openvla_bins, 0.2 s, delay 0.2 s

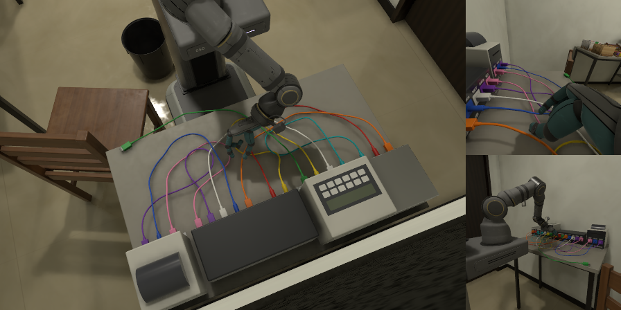R 15 0 946, -4 85 52, -99 -11 9, 10, tips 13 23 104, 13 56 105, 6 36 63. Base. Camera 974, -5 -35 -94

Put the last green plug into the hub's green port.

92 119 133 133 137 150 34 128 128 128 128 128 128 128 128 128 128 128 128
